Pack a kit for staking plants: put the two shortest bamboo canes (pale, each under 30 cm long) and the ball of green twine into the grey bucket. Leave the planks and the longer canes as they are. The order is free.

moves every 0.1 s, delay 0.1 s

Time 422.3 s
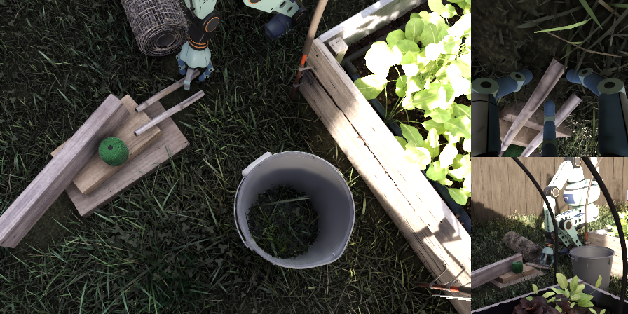C573 R465801406477594473572498431051t500467646i529517646m471517647e483656432

Rt500511500i490494500m510494500
Rt500503500i498499499m502499499
Rt500504499i494497498m506497498
Rt500506497i491495496m509495496
Rt500508497i489494496m511494496
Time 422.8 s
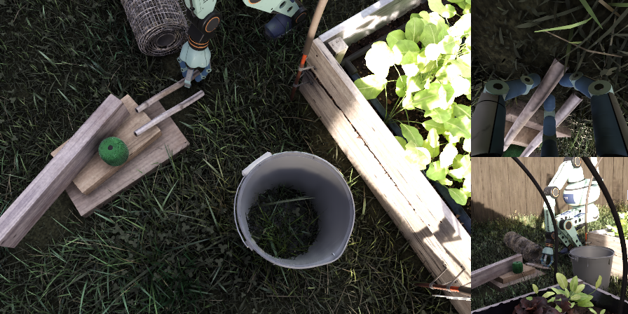C573 R465801406477594473572498431029t500477646i519511646m481511646e483656432

Ri492494497m508495497
Rt500509497i496495498m504495498
Rt500510497i498494499m502494499
Rt500508497i496495497m504495497
Ri495495497
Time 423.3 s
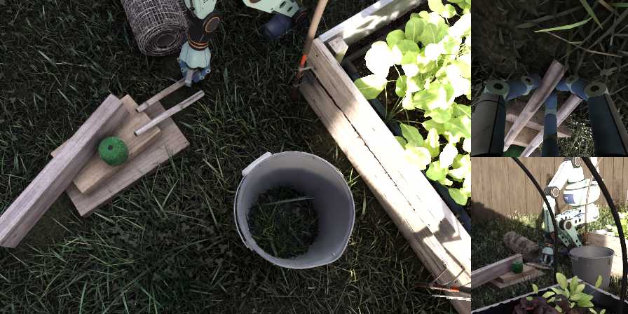C573 R465801406477594473572498431020t500478646i513510644m487510644e483656432

R500499500t500507497i497496498m503496498
R501493501501500499500t500506498i499497499m500497499
R502485502502500498500t500505498i501498500m499498500
R502479503503500497500t500504499i502498501m498498501
R500474502503501496500t500503499i503498501m498498501
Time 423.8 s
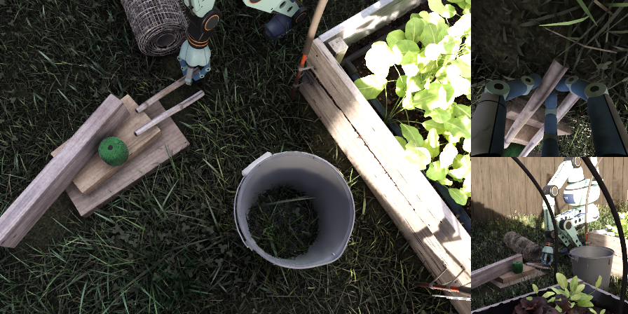C573 R465796407479594475572498431020t500478646i512510644m487510644e479649429

R498465500503501496500i503499501
R496457499503501496500t500503499m498499500
R494453496502501497500
R491453493501501497500t500502499
R487453489502501497500t500502499i499499500m500498500
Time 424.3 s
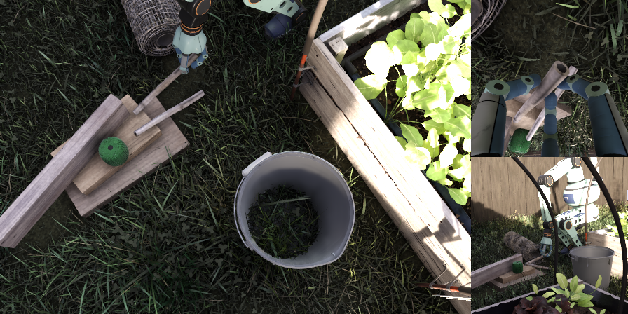C573 R463775406484597479571497430023t500478646i515510645m485511645e469625421

R484455486502502497500i500499500m501498500
R482457483502502497500t500501500m502499500
R479460480
R476462477
R475466476498500501500t500502500
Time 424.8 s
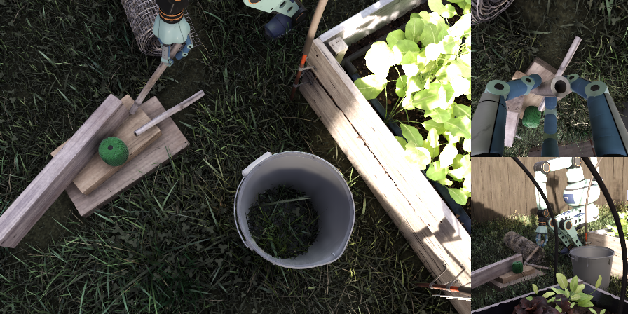C573 R454751397487598482569496428022t500478646i515509645m486511645e466602418

R473469473496500503500
R472473472495500505500
R473479473496500505500
R477485477496500504500i499500500m501498499
R486492486497500503500
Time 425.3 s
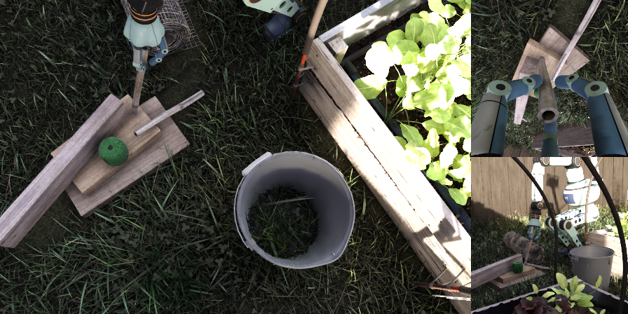C573 R440736383481595476569495428021t500480647i515509645m486511646e465593418

hold
R500500499
hold
Rt500503499i498499500m503498499
Rt500506498i494496498m507496497
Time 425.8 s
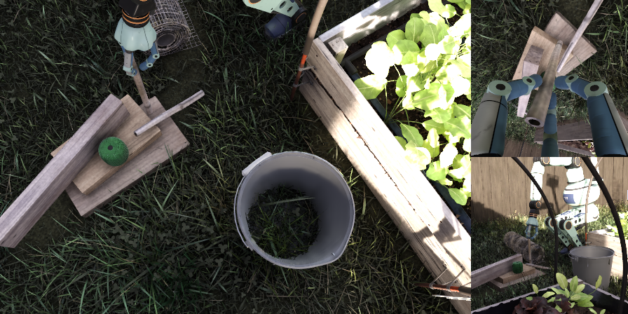C573 R437735380479594474569495428020t500479647i514509645m486510645e465593417

R500497500t500509496i491494495m511494494
R499483500
R499467501t500509497i494496497m509492495
R501453503t500506498i498499499m504494497
R506446504500499500500i497499499m505493498
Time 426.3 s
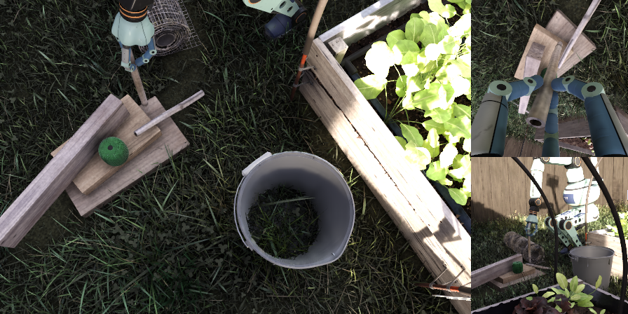C573 R437725381479594474569495428014t500481646i510506644m490511644e466580419

R522453502499497500500t500508497i495498498m506492497
R538463496497495500500t500509496i494498497m507491495
R545471485495492502500i494497497m508491495
R545475475493491503500i494498497
R546476469491490504500t500507497i496499498m505492496
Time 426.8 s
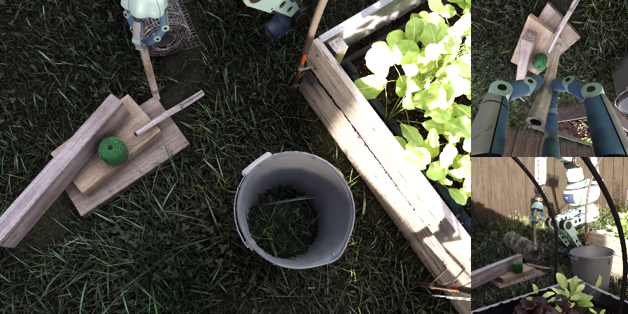C573 R454703377480592466576493435014t500481646i510506644m490511645e476560417

R546477468490490504500t500506498i498500500m504493497
R545478469490490504500t500507497i497499499m505492496
R546478470490490503500t500508497i496498498m507491495
R547478472490490502500i495498497
R549479473490490502500t500507497i497500498m505492496
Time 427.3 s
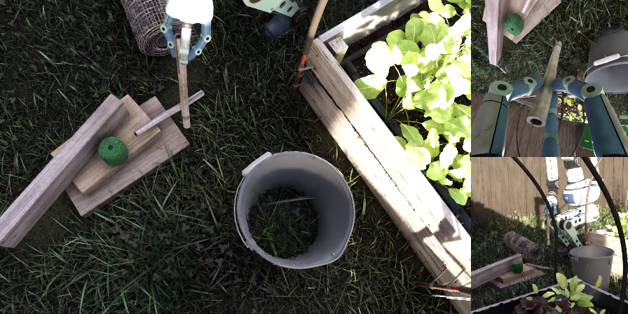C573 R479690360481583447587489452014t500481647i510506644m489510645e490553410

R550483475492490501500t500505498i499501500m503493498
R552487475494489499500i500501501
R551492472496489498500t500506497i498500499m505492496
R548497467497489498500t500506498i499500500m505492496
R545501462498490498500i498499499
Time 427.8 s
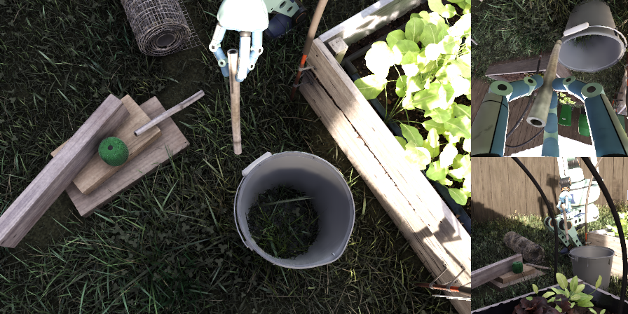C573 R508683345493576435594484471015t500481646i510507644m489510645e504551404

R542504459499491498500t500507497i497499499m506491495
R537508455500492499500t500508496i496498498m507491495
R530514453501493499500i497499499m505492496
R517526455504496498500t500507497i498499499
R504539460508498497500t499508497i497499499m507491495
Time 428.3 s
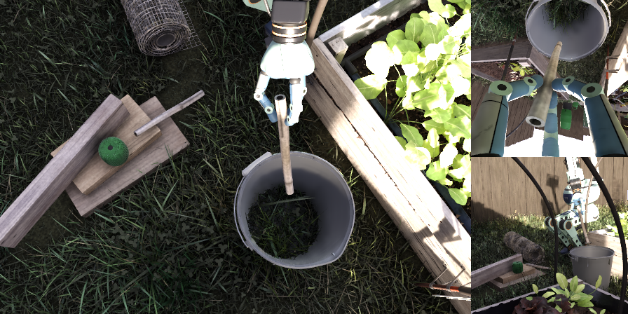C573 R528688321505576435597482486014t500481646i509507644m489510645e515564396

R498549467510500497500t499509496i496498497m508490494
R497554474511502497500i496498498
R500557477510502496500
R502557478507503497500t499509496
R505556482505503499500
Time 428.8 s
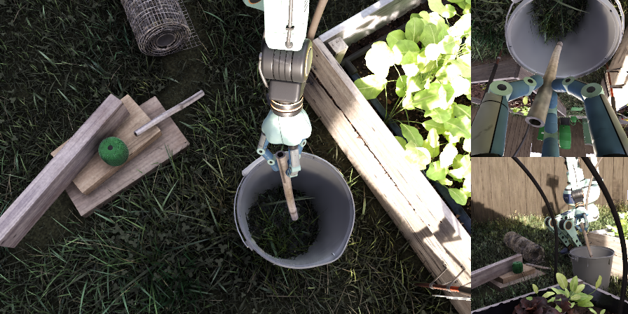C573 R529715305509586450596479481014t500481646i509507644m489510644e519598390

R507554487504503500500
R507551493502503502500
R506544498500503503500
R504532501499503503500t499510496m509489494
R503523503499503503500
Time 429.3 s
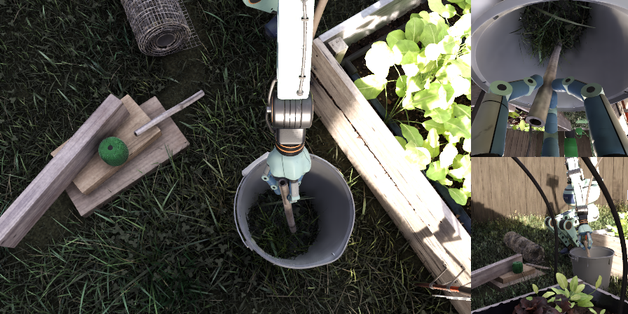C573 R533741300505589455595482475014t500481646i509507644m489510644e529633397

R502516504498502503500t499508497i499499500m507490495
R501513504498502503500t499506498i501500501m504492497
R501507502e504511504
R500502500i501500500m503492497e501504502
Ri501501500m503493497
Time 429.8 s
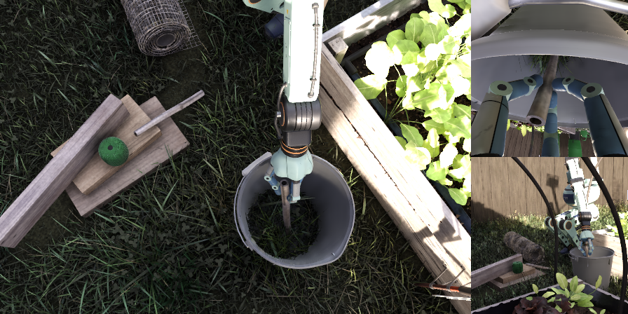C573 R534748302500588453595485472015t500480647i510507645m489510645e532641401

Rt500506497
R500500500t500504498i499499499m502496498
Rt500501500i499499500m501498500
Rt500499500i501500500m499500500
Rt500497500i503502500m497501500
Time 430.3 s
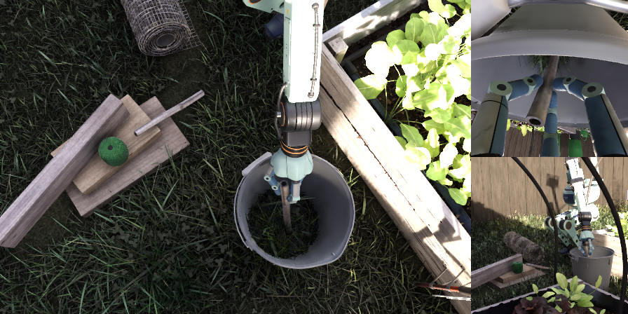C573 R534748302500588453595485472016t500480647i510507644m488510645e532641401

Rt500495500i505503501m496502500
Rt500484499i517509501m483508500
Rt500487500i516509502m485507501
Ri514507501m488505501
Rt500498500m494501501
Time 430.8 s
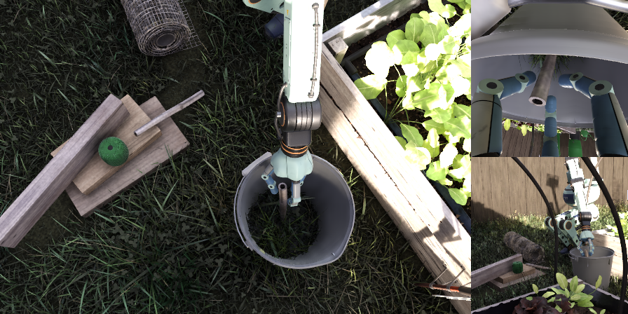C573 R534748302500588453595485472047t500465647i525515646m474517646e532641401

hold
Rt500501500
hold
hold
hold
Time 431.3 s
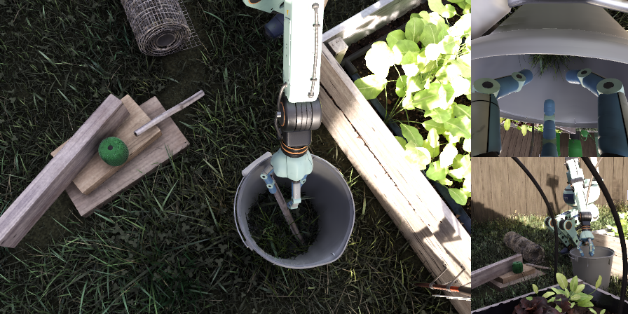C573 R534748302500588453595485472052t500465647i530517646m471517646e532641401

R499495502503499497500t500497500i503502500m497502500
R499489504506497494500
R499478505507496493500
R500469505504496494500
R500466505499498496500
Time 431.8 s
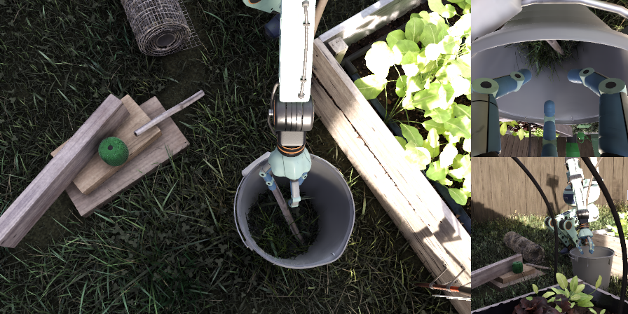C573 R534741303508591459595480475059t500463647i532519646m468519647e526625394

R500467507493500499500
R500461508488501501500
R499455511486502502500
R489461523489503502500
R479473535494504502500
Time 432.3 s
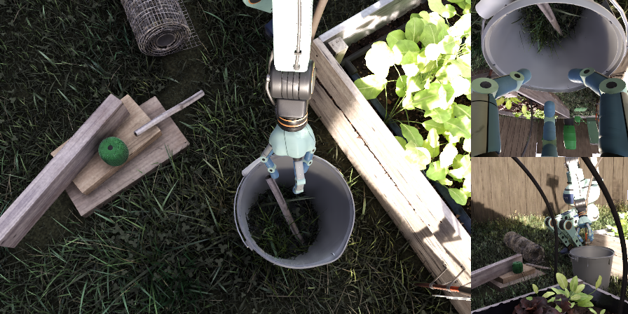C573 R533720308508582443594476478059t500463647i533519646m468519647e519593390

R471488544498505502500
R467501547501506502500
R465509547502507501500
R465513546503507501500
R464516545504508501500
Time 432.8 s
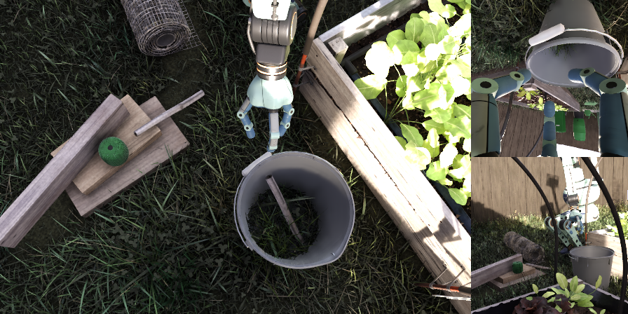C573 R516717332499581441592478468059t500463647i533519646m468519647e507584393

R463519542505508501500
R465523542506508501500
R469526542506508500500
R470529541507508500500
R470530539507508500500
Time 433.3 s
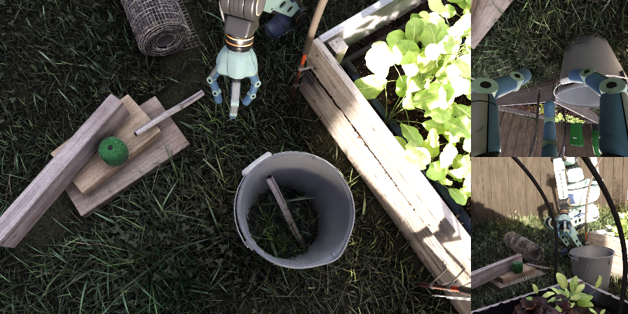C573 R497729355490586450587482453059t500463647i533519646m468519647e493591398

R470533538507508500500
R471535537506507499500
R473538536506507499500
R475540535506508499500
R476543532506508499500
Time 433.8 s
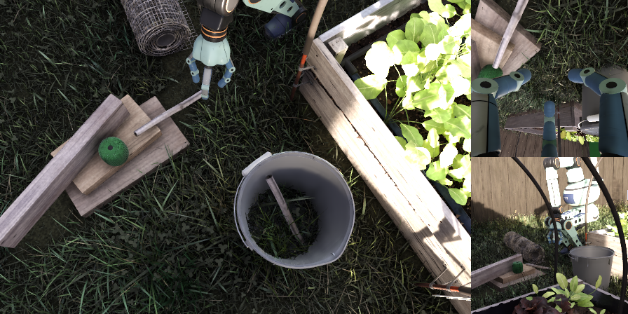C573 R481749376485591462579488440059t500463647i533519646m468519647e481607405

R477546529506507499500
R481548523506505498500
R486549518505504498500
R491543512504503498500
R494535508503502498500
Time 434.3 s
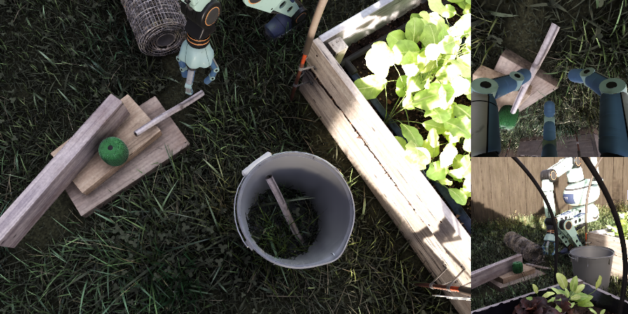C573 R470775389485595473572492431059t500463647i533519646m468519647e478631415

R497519504
hold
R500500500
hold
R500502499500500501500t500501500i500499500m501500500
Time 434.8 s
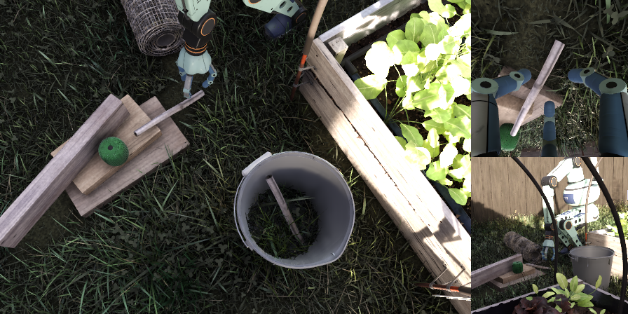C573 R469782390486596475571492430059t500463647i533519646m468519647e479635417

R501514498497498504500t500505499i495497499m505497499
R502527496495497506500t500501500i500499500m501500500
R502533496494498507500i499500500
R501530495495499506500m499501500
R500523497496499504500m499500500
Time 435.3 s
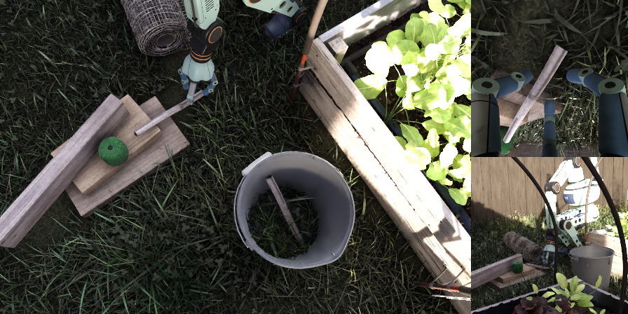C573 R469794388479592468574494433056t500464647i531518646m469518646e487651423

R500516498
R500511499
R500508500
hold
R500501500
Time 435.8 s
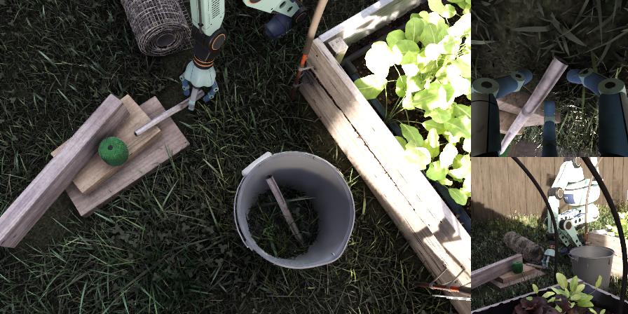C573 R469800388477591466574493433056t500464647i531518646m469518646e491658428

hold
R500500500499500500500
hold
hold
Rt500506500i496497501m505497501
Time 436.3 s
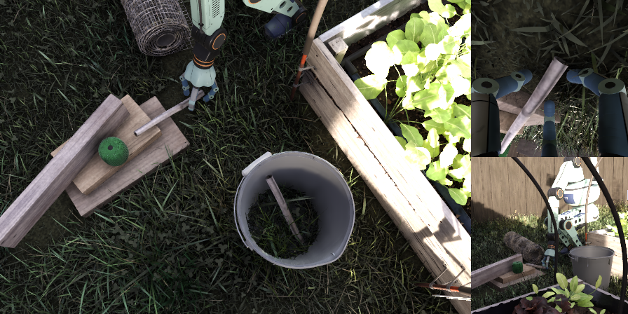C573 R469800387477591465574493433056t500464647i531518646m469518646e491659428

Rt500512500i490494501m510494501
Rt500512500i490494500m510494500
Rt500513500i489493500m512493500
Rt500502500i497498499m504498499
Rt500505498i493496497m507496497
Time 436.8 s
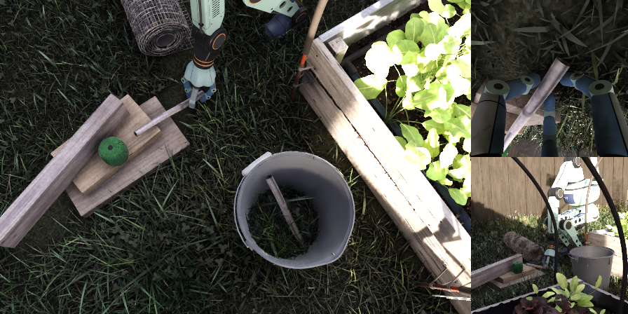C573 R469800388477591465574493433029t500478647i520512647m481511647e491659428

Rt500508496i490494495m509494495
Ri490494495m510494495
Rt500509497i493494497
Rt500510496i497495498m504495498
Ri498495499m502494499
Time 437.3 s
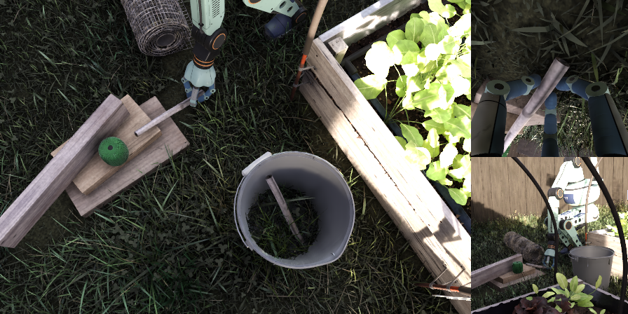C573 R469800388477591465574493433020t500478646i513510644m488510644e491659428

Ri499494499m501494499
hold
R500499500t500508497i500494499m500494499
R500493501501500499500t500507498i502496500m498495500
R501486502503500498500t500506498i504497501m496496501
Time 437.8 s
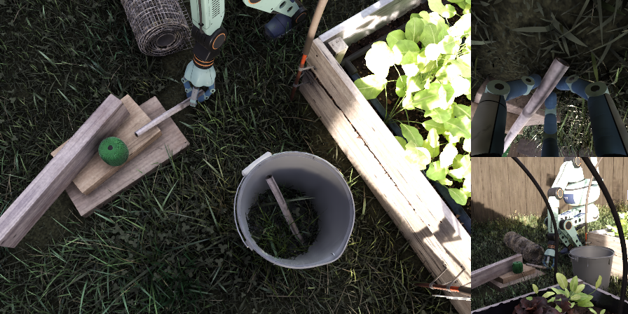C573 R469799388478591466574493433021t500478647i514510644m487510645e490657427

R501481502503500497500t500505498m496497501
R501477502504499496500i504498501
R500469501504499496500t500505498m497498500
R498461500504499496500i503499501
R496456498503499497500t500504498
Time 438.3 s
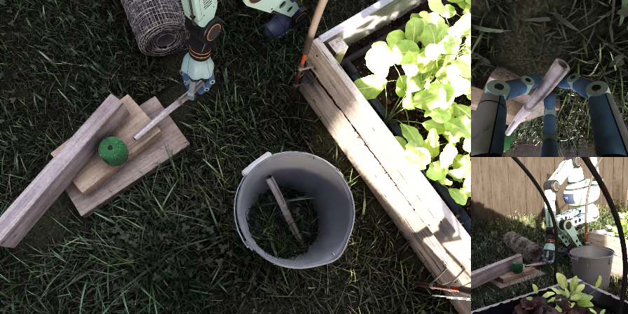C573 R469784389484595472574493434025t500478647i517510646m483510646e481639418

R494454496503499498500
R491454492t500502499i500499499m501498499
R489455489501499499500i499500499
R486457486i498500499m502499499
R483460484
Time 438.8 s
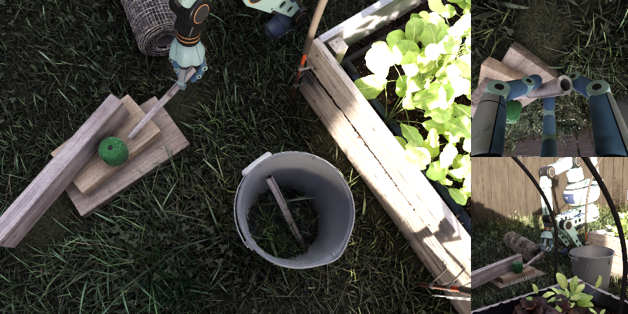C573 R464759384486596474575493434025t500479646i518509645m482510646e474613412

R480462481501500499500
R479464479t500501500
R478467477
R476469475
R473472473501499499500m502499500
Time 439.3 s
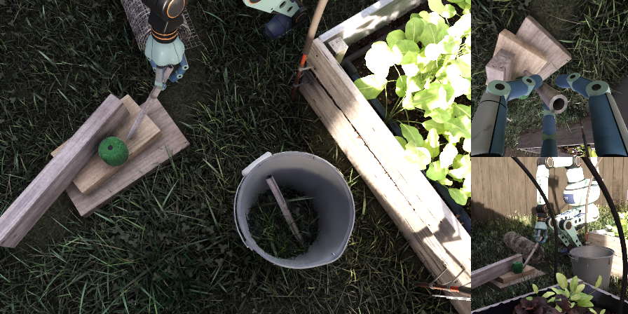C573 R453740372487596475575493434024t500480646i517509645m482510646e472597411

R472476472
R474481473
R478486478t500501500m502499499
R487492488
hold
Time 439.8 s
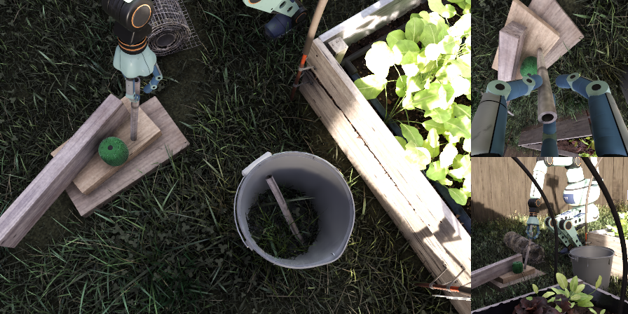C573 R441730361488596476576493435023t500480646i517509645m484510646e472595412

Ri499500500
hold
Rt500503499i498499499m502498499
Rt500508497i492495497m508494496
Rt500513494i485492492m515490491
Rt500514493i484491491m518488489
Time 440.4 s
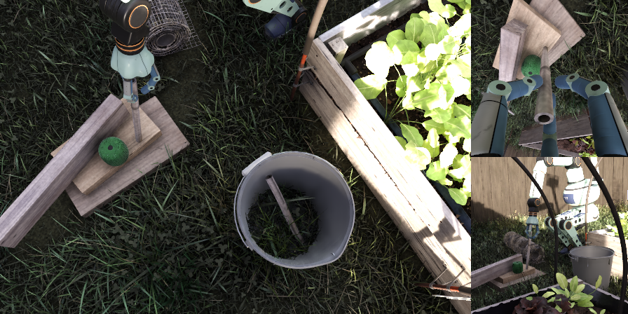C573 R441730361488596475576493435018t500482646i512507644m485510645e472595412

R500498499500501500500t500514493m516487490
R497485497500502500500t500512495i494497497m513488492
R494471494500503499500t500509497i497499499m509489495
R492463492500505498500t500509496
R492462491500507497500m509488494
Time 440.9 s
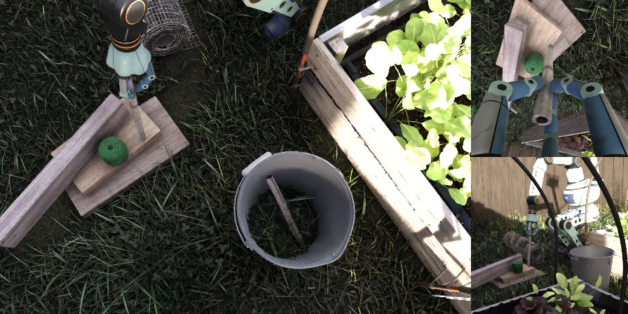C573 R439722359488596476573492432013t500482646i508504642m487510645e472586412

R492468491502511494500i496498498
R491475490503514492500
R485477484502513495500
R479475479499511498500
R477475476497510500500
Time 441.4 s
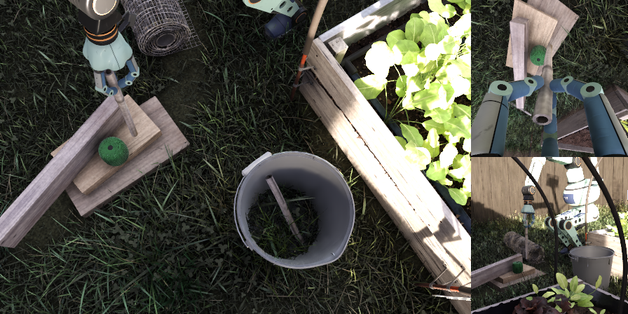C573 R433706352492598480556488418013t500482646i508504642m486510645e472581413

R476478476497509500500m509487494
R475492474496510500500
R475507474496511500500
R479517479497510500500t500511495i495498497m510487492
R484520485497508500500t500512495i494498497m511486492
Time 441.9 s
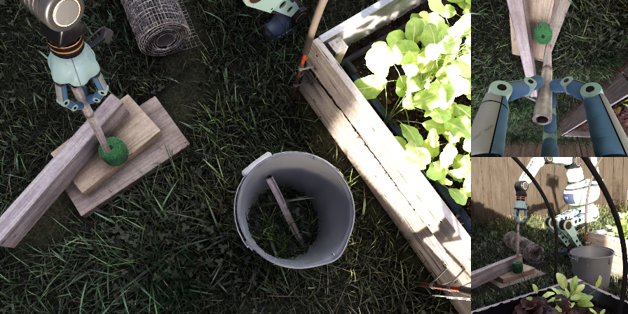C573 R420701338489597477539483410013t500482646i508504642m486509646e472597411

R491514492497505501500t500513494i492497495m513485490
R497505497498502501500t500514494i492496495m514484490
Rt500512495i495498497m511486492
Rt500510496i498500499m509487493
R499501500t500510495
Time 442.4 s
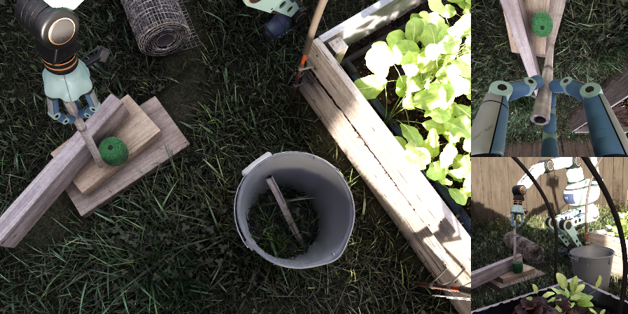C573 R416706336487596474533480408013t500482646i507504642m486509646e473605412

R493506500500501501500
R488513501499502502500
R490518503
R494519504499501501500
R500520505
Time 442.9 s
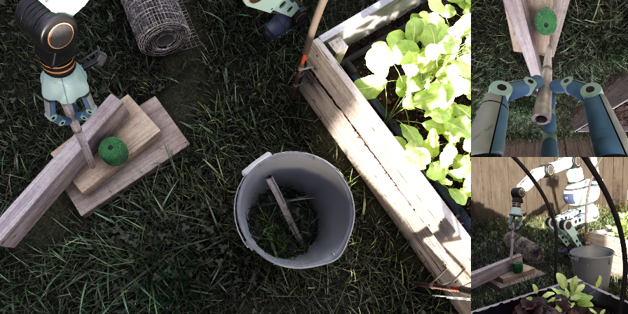C573 R412712336485595474532480407013t500482646i507505642m486509646e474619414

R505520506500500500500t500512495i497498498m510486492
R507519506501500499500
R506520505500500500500i496498498m511486492
R503517500498500502500t499513494
R500513498497500503500
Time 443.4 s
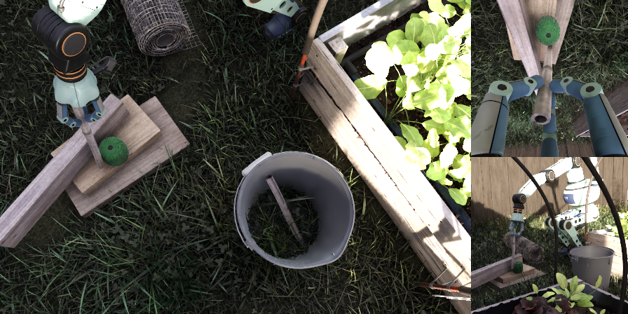C573 R415722339484595474532480407013t500482646i507504642m486509646e475625415

R503507503499500501500t499513494
R507501511502500498500
R511498516503500497500i496498497m512485490
R514499518503500497500
R514500518
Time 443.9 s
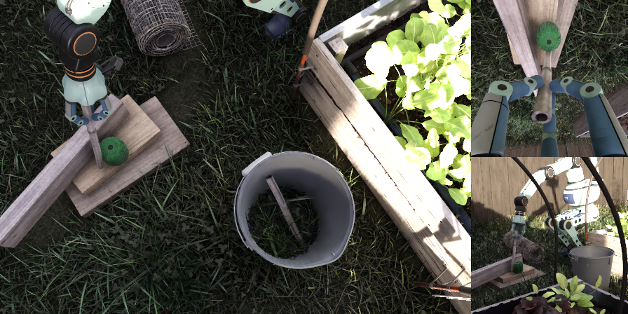C573 R418725344485596474532480407013t500482646i507504642m486508645e472612414

R514500518501501500500
R514499518t499514493i496498498m511486492
R513499516
R508500510
hold
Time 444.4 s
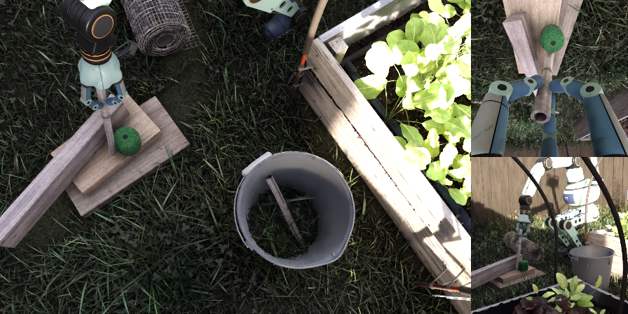C573 R425725353485596475531481407013t500482646i507504642m486508645e470599413

hold
hold
R502502491500499499500
R504503483500498499500
R508504487500498500500
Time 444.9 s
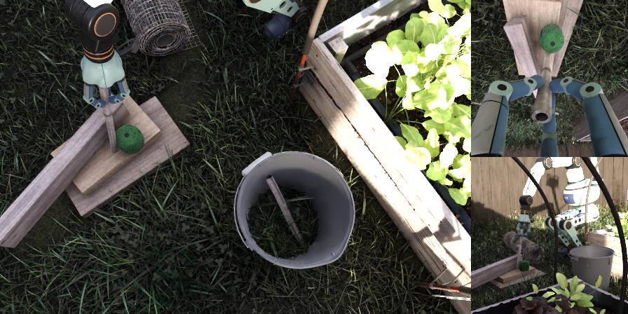C573 R426725350486596476531481407013t500482646i507504642m486508645e471602412

R511503497499498500500
R513501507
R513499515
R513499519t499515493i497498498m511485491
R511500520501501500500
